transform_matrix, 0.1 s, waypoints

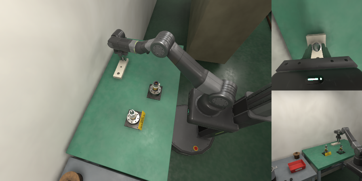R 754 -259 898, 0 0 -100, -100 -1 0, 33. Base. Camera 416 417 1683, 17 -45 -88, -96 -26 -6
matrix: 0.006 -1.000 0.001 0.754 -1.000 -0.006 -0.002 -0.259 0.002 -0.001 -1.000 0.898; gripper: 0.033
base: 0.000 0.000 0.000

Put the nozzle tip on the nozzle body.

matrix: 0.006 -1.000 0.005 0.751 -1.000 -0.006 -0.004 -0.256 0.004 -0.005 -1.000 0.932; gripper: 0.023
base: 0.000 -0.001 0.000
